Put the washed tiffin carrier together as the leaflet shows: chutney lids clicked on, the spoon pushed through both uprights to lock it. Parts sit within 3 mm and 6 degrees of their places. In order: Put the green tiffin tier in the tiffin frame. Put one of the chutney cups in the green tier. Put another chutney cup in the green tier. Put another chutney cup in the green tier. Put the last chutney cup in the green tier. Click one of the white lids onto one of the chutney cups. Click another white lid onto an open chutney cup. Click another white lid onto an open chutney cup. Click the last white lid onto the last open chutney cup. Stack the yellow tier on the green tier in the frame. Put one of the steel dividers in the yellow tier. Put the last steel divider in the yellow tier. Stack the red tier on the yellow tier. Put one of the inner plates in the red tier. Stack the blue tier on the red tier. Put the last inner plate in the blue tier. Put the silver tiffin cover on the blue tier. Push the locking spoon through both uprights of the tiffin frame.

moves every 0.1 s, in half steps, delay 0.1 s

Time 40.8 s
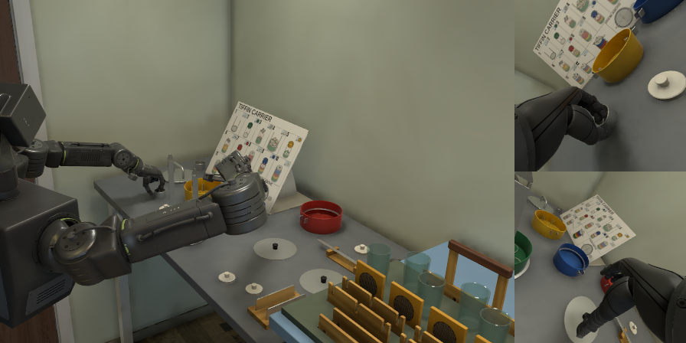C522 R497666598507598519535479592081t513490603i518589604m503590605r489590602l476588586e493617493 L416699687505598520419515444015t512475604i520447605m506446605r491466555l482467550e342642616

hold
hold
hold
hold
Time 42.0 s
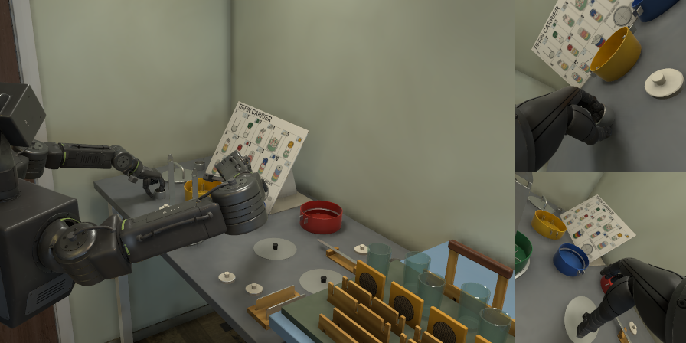C522 R497666598507598519535479592081t513490603i518589604m503590605r489590602l476588586e493617493 L416700687505598520419515444014t512474604i520448605m506447605r491466555l482467550e342643616

Lt500496500i500505500m500505500
Lt500496500i500505500m500505500
Li500505500m500505500
Lt500496500i500505500m500505500
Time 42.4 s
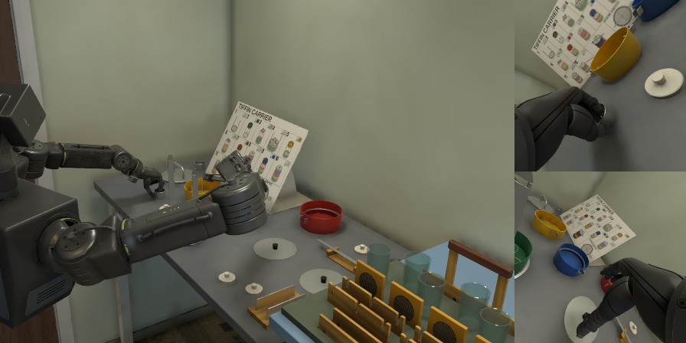C522 R497666598507598519535479592081t513490603i518589604m503590605r489590602l476588586e493617493 L416700687505598520419515444004t513469604i520453605m506453605r491466555l482467550e342643616

Lt500499500i500502500m499500500
Lt501493497i499503498m499502498r500500499l500500499
Lt502486494i498505497m499505496r500500497l500500498
L499494495t502483493i498507497m499508496
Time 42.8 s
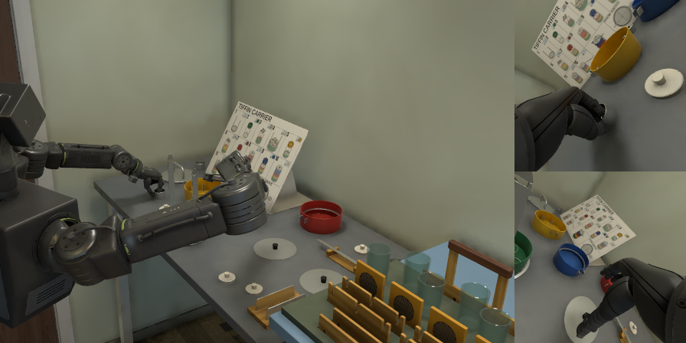C522 R497666598507598519535479592081t513490603i518589604m503590605r489590602l476588586e493617493 L416700687505598520419515444001t513468604i520456605m505454605r491466555l482467550e342643616

L500472484500502500500i498507497l501500498
Re500502504 L500450468501506498500r500500498l501500498e475458504
L502446432501516498500r500500498
L500452401500526500500r500500498l500500498
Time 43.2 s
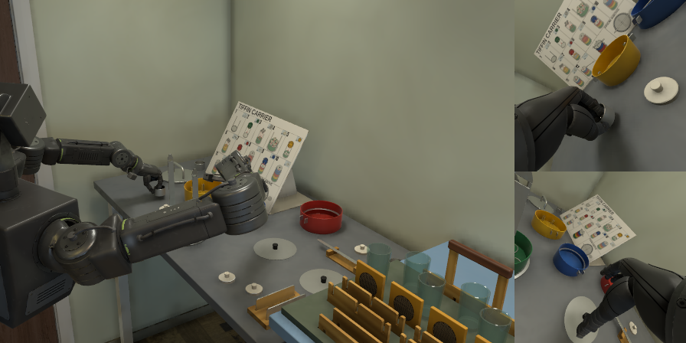C522 R497666598507598519535479592081t513490603i518589604m503590605r489590602l476588586e493617493 L417695684506598520418516446000t512467604i519456605m504455605r492466552l483467547e340639616

L502462376499532502500r500500498l500500498
L503464368499534502500
L504466366498534499500m500507496r500499498l500500498e448464493
L505466364498534499500
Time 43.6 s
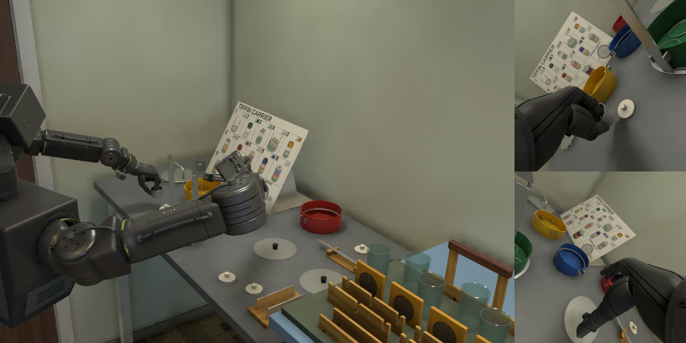C522 R497666598507598519535479592081t513490603i518589604m503590605r489590602l476588586e493618493 L417688664509598520409516462000t512467604i519456605m504455605r492466550l482467545e328630616

L505466364497534501500
L505466364497536501500t501486494r500499498l500499499
L506466365497536501500
L512470368497538501500e490482494
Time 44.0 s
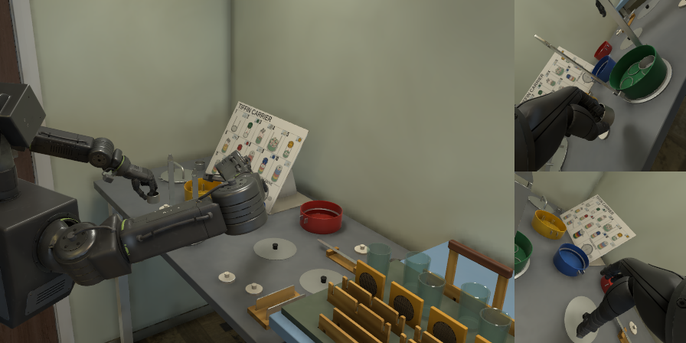C522 R497666598507598519535479592081t513490603i518589604m503590605r489590602l476588586e493618493 L419682640513598517403516481000t512467603i519456605m505455604r492465548l482466543e320625614

L529482374497536501500e517482498
L549496383497534501500e546488504
L574510404500534500500e578502508
L592518429500532500500e597508508
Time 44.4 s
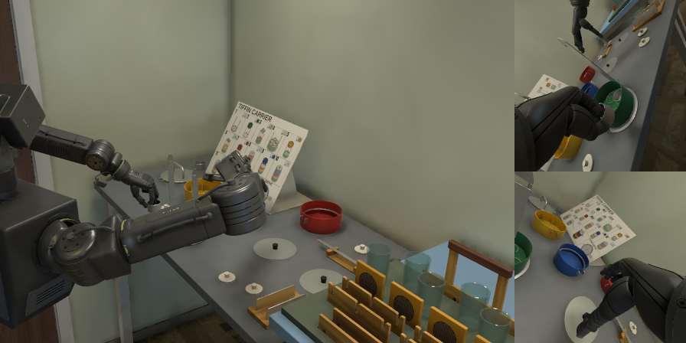C522 R497666598507598519535479592081t513490603i518589604m503590605r489590602l476588586e493618493 L425680619516598514401516501000t512467603i519456605m505455604r492465547l482466543e321622614

L598518467498524499500
L595512500
L586506527
L575502541
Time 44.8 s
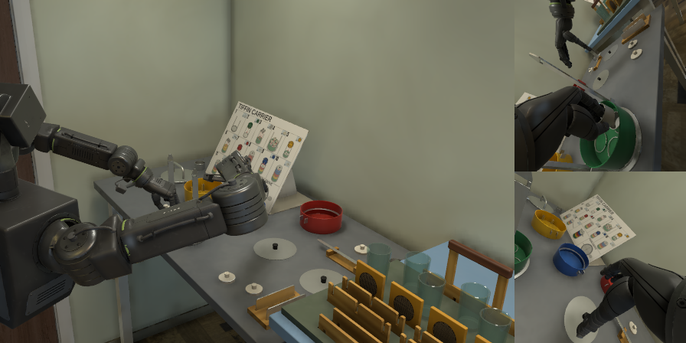C522 R497666598507598519535479592081t513490603i518589604m503590605r489590602l476588586e493618493 L442683614517598511402515514000t512467603i519456605m505455604r492465547l482466543e338624615

L563500543501500498500
L550498538
L530498524
hold
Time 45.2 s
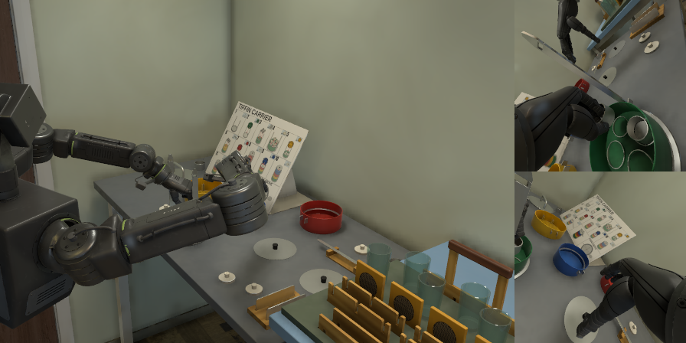C522 R497666598507598519535479592081t513490603i518589604m503590605r489590602l476588586e493618493 L453683621517598511402515515000t512467603i519456605m505455604r492465547l482466543e349630614

hold
hold
hold
hold
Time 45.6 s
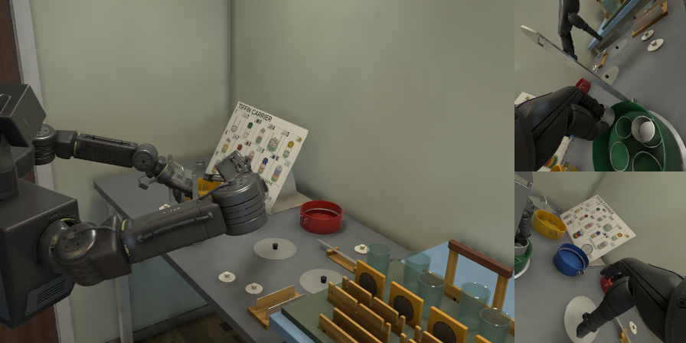C522 R497666598507598519535479592081t513490603i518589604m503590605r489590602l476588586e493618493 L454683622517598511402516515000t512467603i519456605m505455604r492465547l482466543e351631614

hold
L497498501
L499498502
Lt500486494r500499500l500499500
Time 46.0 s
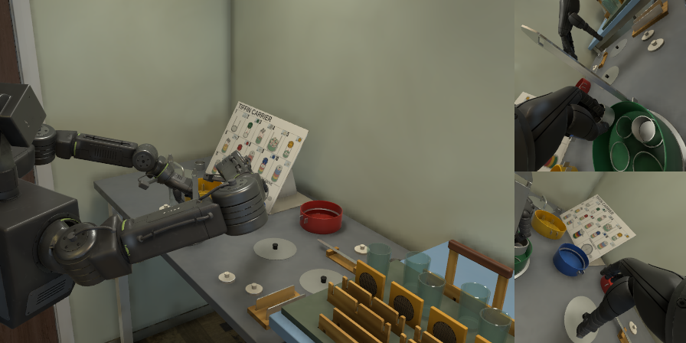C522 R497666598507598519535479592081t513490603i518589604m503590605r489590602l476588586e493618493 L454683622517598511402516515000t512467603i519456605m505455604r492465547l482466543e351631614

hold
hold
L496524500495500504500
L496550500491500508500e515528497
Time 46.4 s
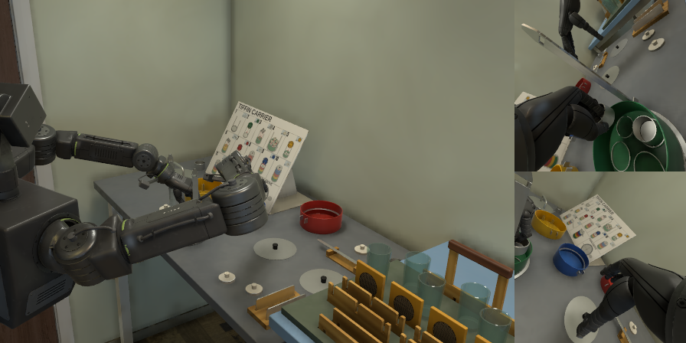C522 R497666598507598519535479592081t513490603i518589604m503590605r489590602l476588586e493618493 L454683623517598511402516515000t512467603i519456605m505455604r492464547l481465543e351631614

L496566500487500511500
L497560501490500510500
L498542499493500508500
L498526499
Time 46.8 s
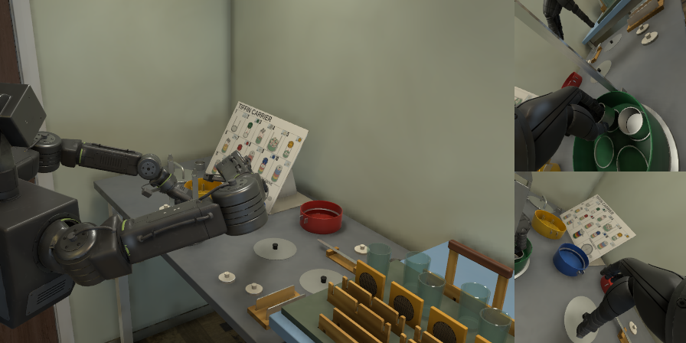C522 R497666598507598519535479592081t513490603i518589604m503590605r489590602l476588586e493618493 L453694623511599504402511514000t512467603i519456605m505455604r492464547l481465543e354637613

L499512502501500498500
L499508502506500494500
L499506502508500491500
L497506498508500491500
